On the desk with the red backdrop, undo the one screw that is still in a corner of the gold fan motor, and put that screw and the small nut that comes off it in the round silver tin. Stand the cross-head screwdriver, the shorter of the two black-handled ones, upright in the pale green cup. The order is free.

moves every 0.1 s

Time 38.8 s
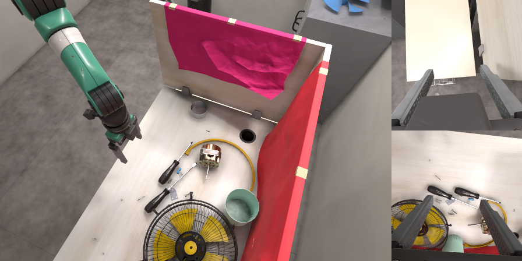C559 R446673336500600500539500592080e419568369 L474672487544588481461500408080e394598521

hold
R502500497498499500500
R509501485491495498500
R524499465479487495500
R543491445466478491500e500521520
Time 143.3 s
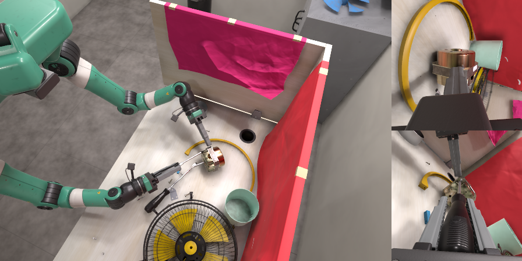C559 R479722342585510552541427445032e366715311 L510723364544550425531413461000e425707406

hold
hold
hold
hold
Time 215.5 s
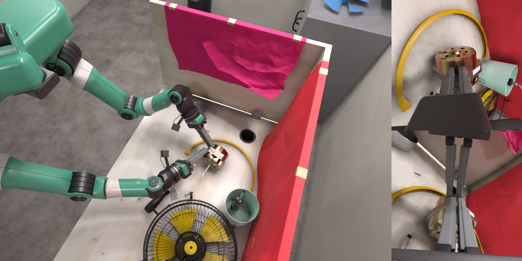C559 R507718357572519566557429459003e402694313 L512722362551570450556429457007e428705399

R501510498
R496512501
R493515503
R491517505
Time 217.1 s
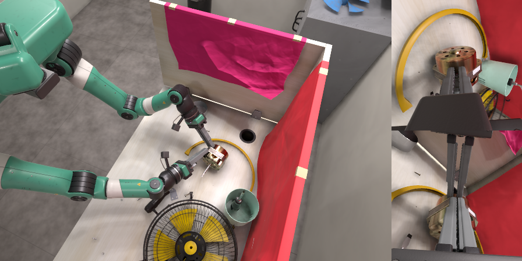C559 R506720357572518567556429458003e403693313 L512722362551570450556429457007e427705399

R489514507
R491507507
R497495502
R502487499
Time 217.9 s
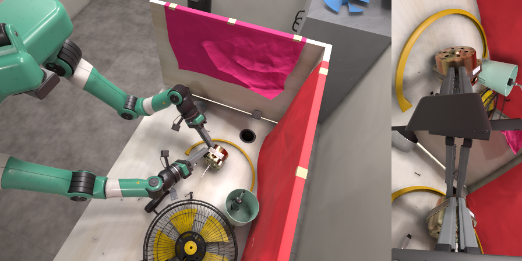C559 R507718357572519566557429459003e402694313 L512722362551570450556429457007e428705399

R501510498
R496512501
R492516503
R489518506
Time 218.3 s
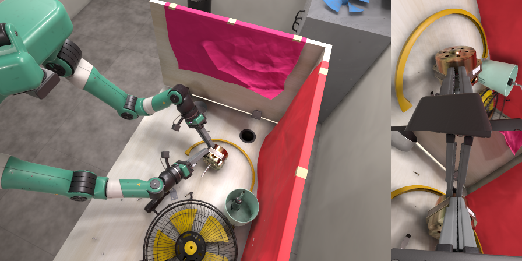C559 R506719357572518567556429458002e403693313 L512722362551570450556429457007e427705399

R487515508
R488508508
R491502507
R494499505500500501500
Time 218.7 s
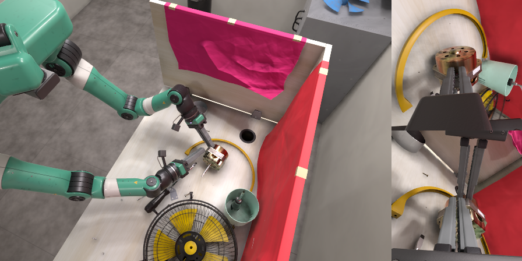C559 R503722359572519566557429459003e399697314 L512722362551570450556429457007e428705399

R497499503
hold
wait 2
R504493497500499500500
R509487493500498500500
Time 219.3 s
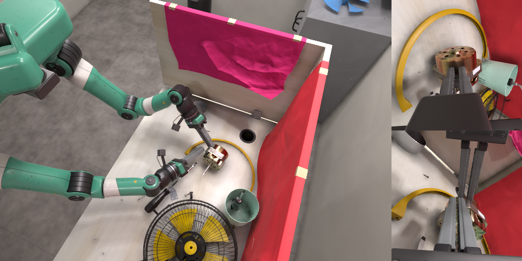C559 R503722360572519567557429458003e399697314 L512722362551570450556429457007e428705399

R512485491
R512489491
R510498492
R507506494
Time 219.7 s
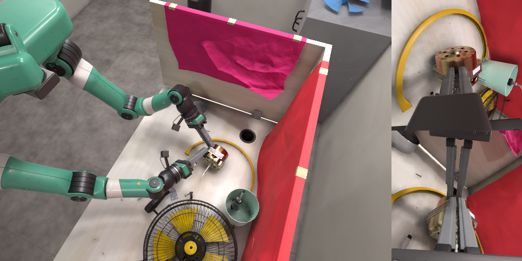C559 R506718357571519568558429459003e403693313 L512722362551570450556429457007e428705399

R501511497
R496512501
R493516503
R490518505
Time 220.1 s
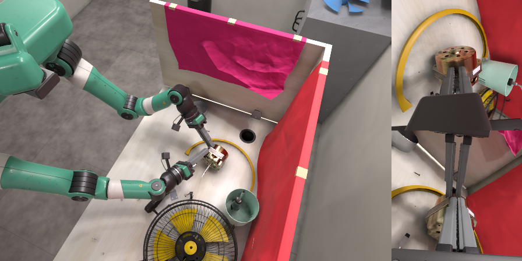C559 R507719357571517568557429459000e404692312 L512722362551570450556429457007e427705399

R488515507
R490508506
R497495502
R502488499
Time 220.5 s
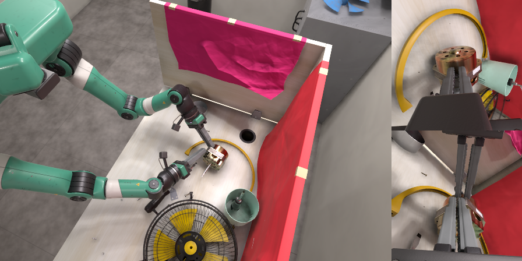C559 R504722358571519568558429459003e401695313 L512722362551570450556429457007e428705399

R507485496
R509489494
R509498493
R506506494
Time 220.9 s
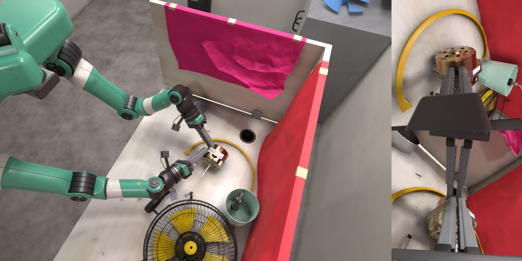C559 R506718357571519568558429459003e403693313 L512722362551570450556429457007e428705399

R501511497
R496512501
R493516503
R490518505
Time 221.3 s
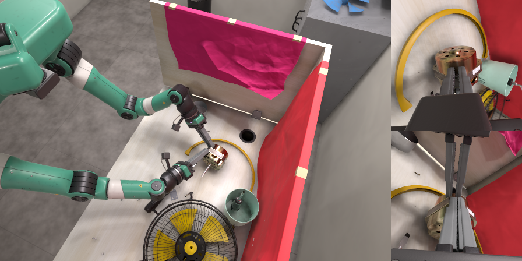C559 R507719357571517568557429459000e404692312 L512722362551570450556429457007e427705399

R488515508
R488510508
R497496502
R502488499
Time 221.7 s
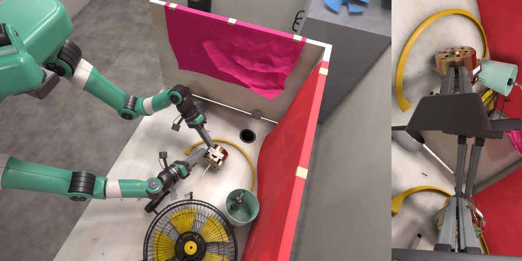C559 R504722359571519568558429459003e401695313 L512722362551570450556429457007e428705399

R507485496
R509489494
R509498493
R506506494
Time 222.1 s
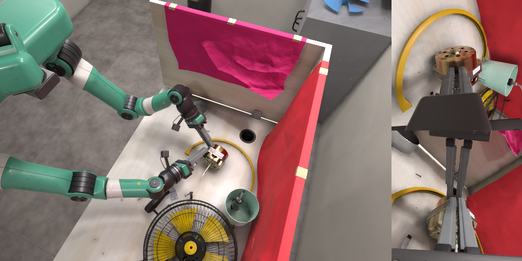C559 R507718357571519568558429459003e403693313 L512722362551570450556429457007e428705399

R501511497
R496512501
R493515503
R490517505
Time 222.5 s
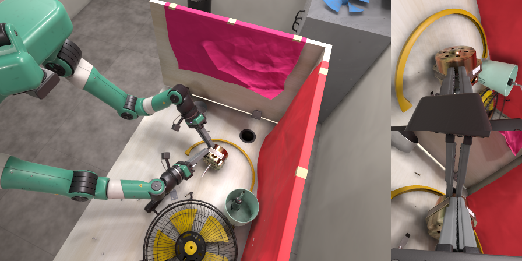C559 R507719357571517568557429459000e404692312 L512722362551570450556429457007e427705399

R488515507
R491507506
R497495502
R502488499
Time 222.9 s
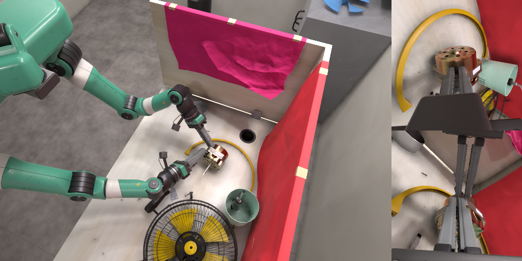C559 R504722359571519568558429459003e401695313 L512722362551570450556429457007e428705399

R507485496
R509489494
R508498493
R506506494
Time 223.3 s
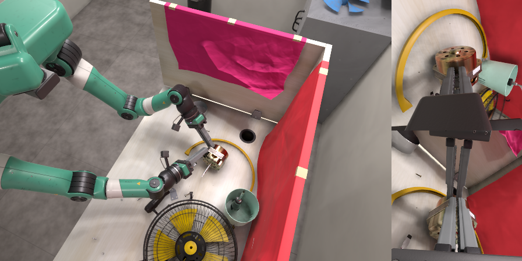C559 R506718357571519568558429459003e403693313 L512722362551570450556429457007e428705399

R501511497
R497512501
R493516503
R490518505
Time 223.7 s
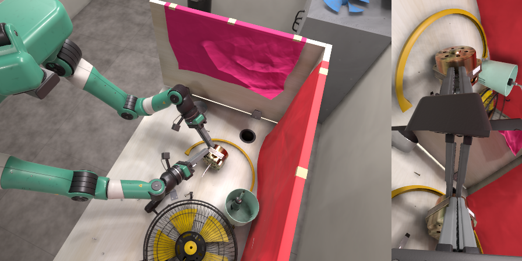C559 R507719357571518568557429459001e404692312 L512722362551570450556429457007e427705399

R488515507
R489509507
R497496502
R502488499
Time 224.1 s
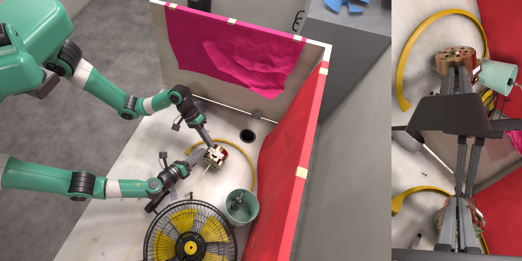C559 R504722359571519568558429459003e401695313 L512722362551570450556429457007e428705399

R507485496
R509489494
R508497493
R506506494
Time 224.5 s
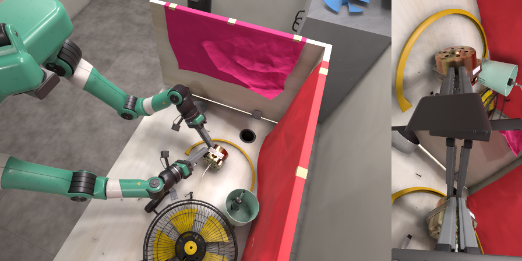C559 R506718357571519568558429459003e403693313 L512722362551570450556429457007e428705399

R501511497
R496512501
R492516503
R489518505
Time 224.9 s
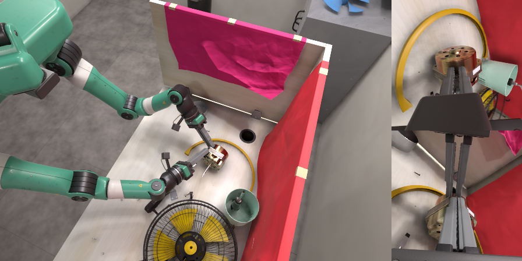C559 R507719357571518568557429459001e404692312 L512722362551570450556429457007e427705399

R487515508
R488508508
hold
R493500505
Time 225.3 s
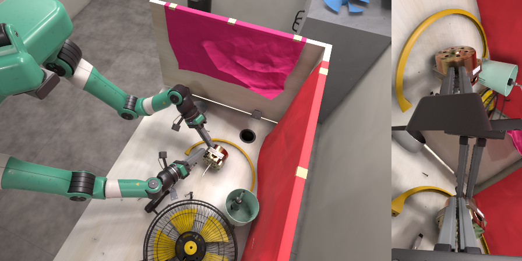C559 R503722359571519568558429459003e400696314 L512722362551570450556429457007e428705399

hold
hold
hold
hold
R504493497
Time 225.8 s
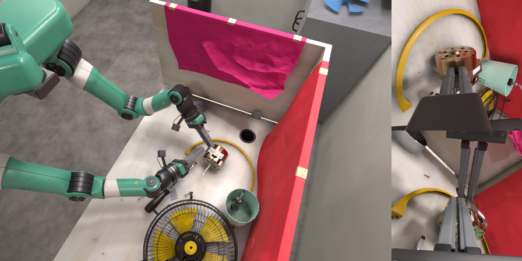C559 R503722360571519568558429459003e399697314 L512722362551570450556429457007e428705399

R508487494
R512485491
R512489491
R510498492
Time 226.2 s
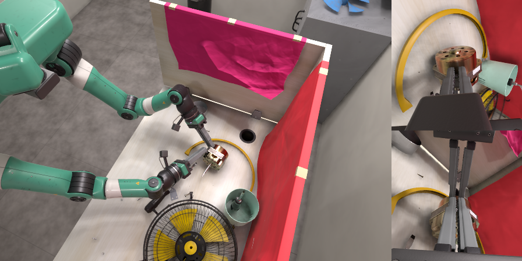C559 R506718358571519568558429459003e402694313 L512722362551570450556429457007e428705399

R506505494
R501511497
R496512501
R492516503
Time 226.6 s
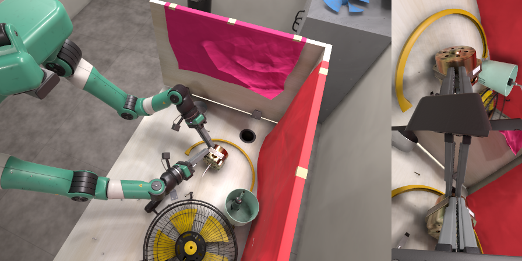C559 R507719356571518568557429459001e404692312 L512722362551570450556429457007e427705399

R489517505
R488515508
R488510508
R496496502
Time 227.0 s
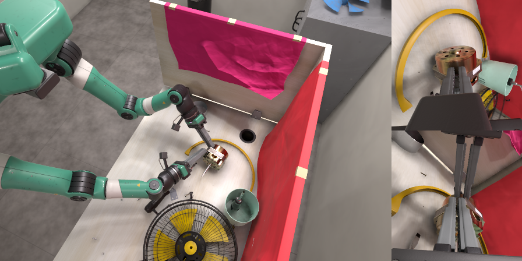C559 R505722358571518568557429459003e402695313 L512722362551570450555429457007e428705399

R502487499
R507485496
R509489493
R509498493
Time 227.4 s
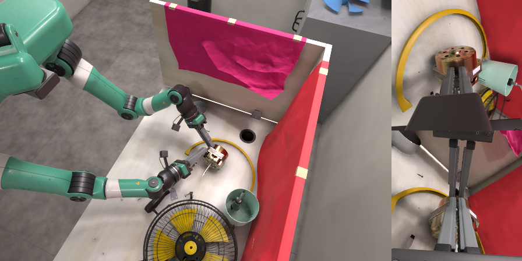C559 R506718357571519568558429459003e402694313 L512722362551570450556429457007e428705399

R506506494
R501511497
R496512501
R492515503
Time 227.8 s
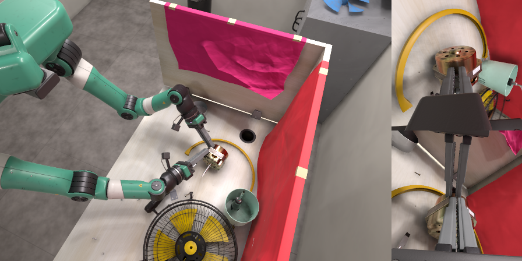C559 R507719357571518568557429459001e404692312 L512722362551570450556429457007e427705399

R490517505499500501500
R488515507
R491506505
R497494501
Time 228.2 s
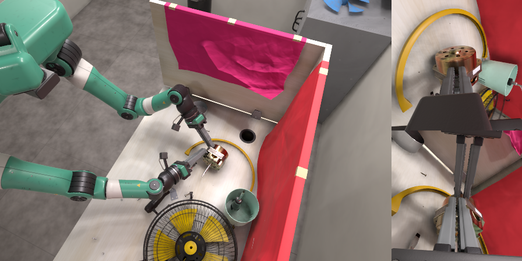C559 R504722358571518568558429459003e402694313 L512722362551570450556429457007e427705399

R501487499
R507485496
R509489494
R509498493
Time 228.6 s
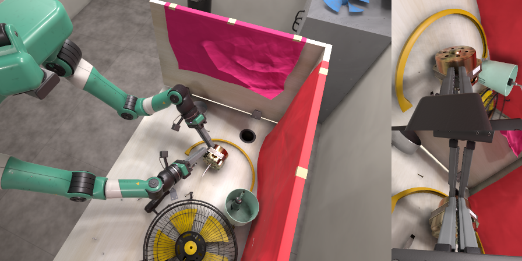C559 R505719358571519568558429460003e402694313 L512722362551570450556429457007e428705399

R506506494
R501511497
R496512501
R492515503
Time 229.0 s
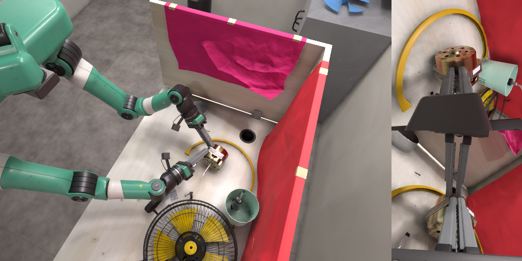C559 R507719357571518568558429459001e404692312 L512722362551570450556429457007e427705399

R490517505
R489513505
R492504504
R497494501
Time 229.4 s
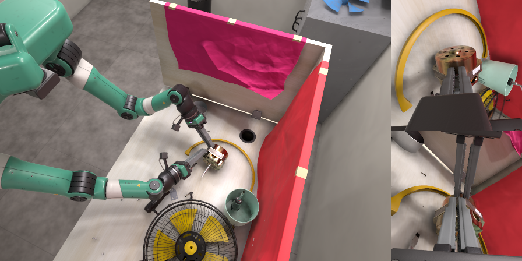C559 R505721358571518568558429459003e402694313 L512722362551570450556429457007e427705399

R501487499
R507485496
R509489494
R509498493
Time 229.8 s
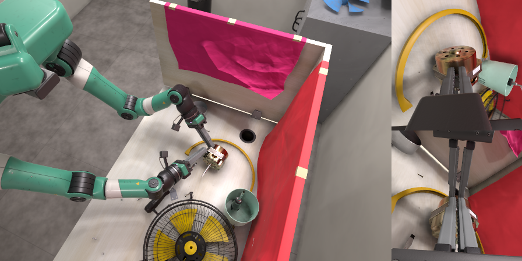C559 R505718357571519568558429460003e402694313 L512722362551570450556429457007e428705399

R506506494
R501511497
R496512501
R493515503
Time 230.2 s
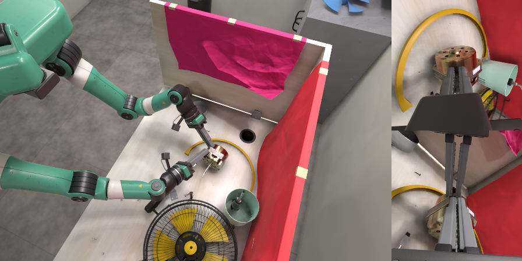C559 R507719356571518568558429459001e404692312 L512722362551570450556429457007e427705399

R490517505
R489514506
R491505504
R497494501
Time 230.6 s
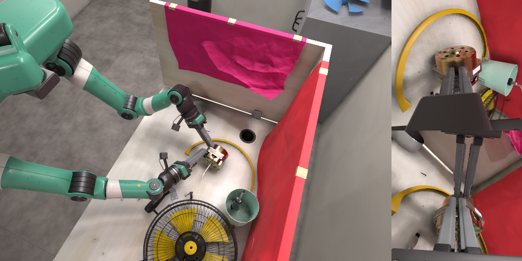C559 R505721358571518568558429459003e402694313 L512722362551570450556429457007e427705399

R501487499
R507485496
R509489494
R508498493
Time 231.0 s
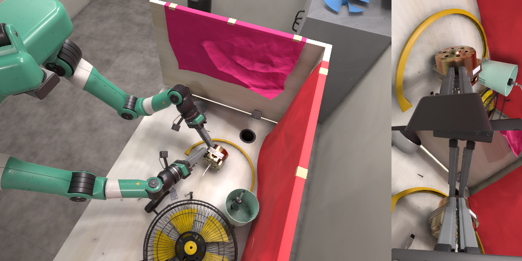C559 R505718357571519568558429460003e402694313 L512722362551570450556429457007e428705399

R506506494
R501511497
R497512501
R493515503
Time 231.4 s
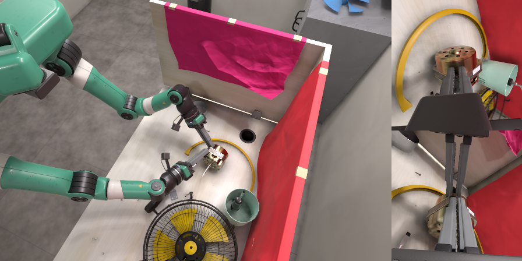C559 R507719356571518569558429459001e404692312 L512722362551570450556429457007e427705399

R490517505
R488513506
R488506506
R491501506
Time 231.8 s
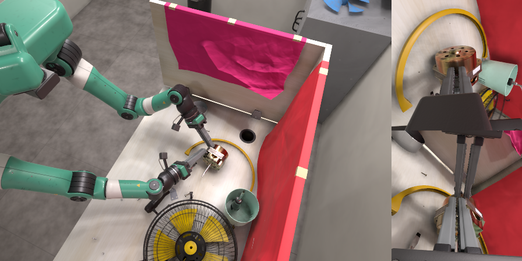C559 R504722358571519568558429460003e401695313 L512722362551570450556429457007e427705399

hold
hold
hold
hold
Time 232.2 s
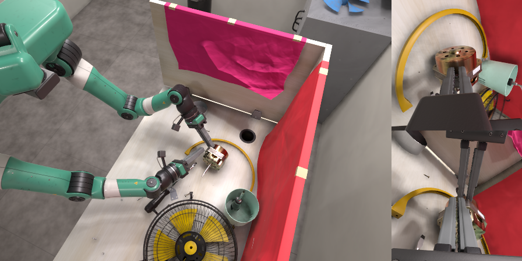C559 R503722359571519568558429460003e399697314 L512722362551570450556429457007e428705399

R499500500
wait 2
R504493497
R508488494
R511485491
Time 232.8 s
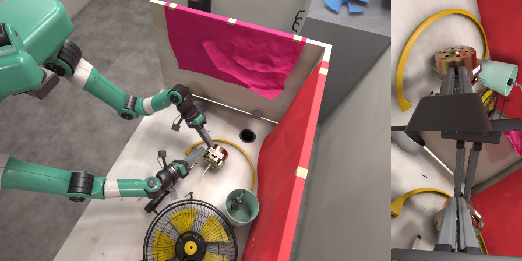C559 R504720358571519568558429460003e400696313 L512722362551570450556429457007e428705399

R511489491
R509498492
R507506494
R502511497
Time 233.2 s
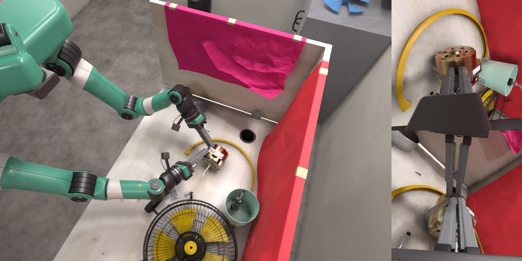C559 R507718356571519568558429460002e404693312 L512722362551570450556429457007e428705399

R497512501
R492515503
R490517505
R488514506
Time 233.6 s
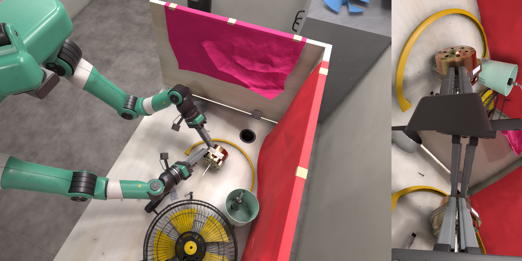C559 R505721358570518569558429459003e403693313 L512722362551570450556429457007e427705399

R491505505
R497494502
R501487499
R507485496
